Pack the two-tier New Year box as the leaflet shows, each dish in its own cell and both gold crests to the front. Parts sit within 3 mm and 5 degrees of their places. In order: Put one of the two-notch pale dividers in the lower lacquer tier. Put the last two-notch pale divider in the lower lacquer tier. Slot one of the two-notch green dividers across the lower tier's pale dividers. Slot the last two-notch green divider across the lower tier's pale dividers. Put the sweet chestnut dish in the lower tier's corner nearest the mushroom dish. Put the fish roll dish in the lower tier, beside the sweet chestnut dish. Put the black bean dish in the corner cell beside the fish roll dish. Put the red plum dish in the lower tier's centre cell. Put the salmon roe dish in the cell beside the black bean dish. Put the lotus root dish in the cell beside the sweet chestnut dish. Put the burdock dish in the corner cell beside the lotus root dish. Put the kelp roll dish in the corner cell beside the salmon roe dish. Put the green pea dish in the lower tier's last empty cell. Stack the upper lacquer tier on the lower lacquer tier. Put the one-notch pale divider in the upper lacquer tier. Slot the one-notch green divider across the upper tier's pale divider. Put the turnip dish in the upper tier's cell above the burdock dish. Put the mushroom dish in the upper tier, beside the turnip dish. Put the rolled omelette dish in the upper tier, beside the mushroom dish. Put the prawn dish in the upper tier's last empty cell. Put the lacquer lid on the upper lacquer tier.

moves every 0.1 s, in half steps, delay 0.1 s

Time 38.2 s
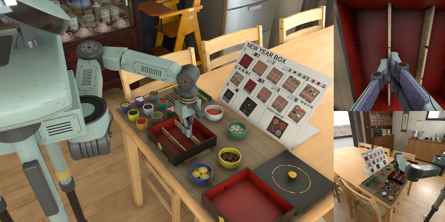C537 R515690471500600500416500445003e428619493

R499510502
R500510500
hold
hold
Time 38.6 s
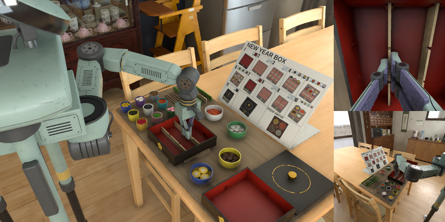C537 R515692471500600500417500445003e428620494

hold
R500502500500500500510
R500502500500500500507
hold
hold
